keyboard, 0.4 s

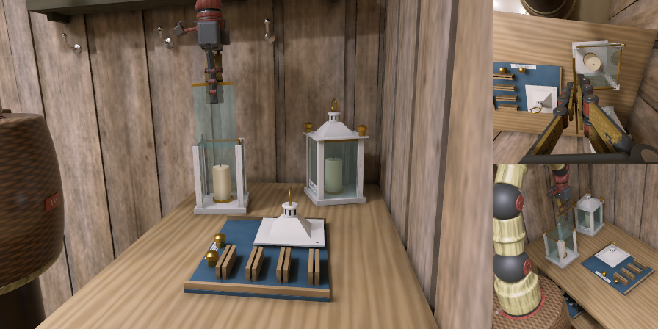R -86 47 1005, 0 100 0, 7 0 100, 2. Base. Camera 365, -1 22 97, 100 4 0

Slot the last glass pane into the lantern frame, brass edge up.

> d1 f58 x2
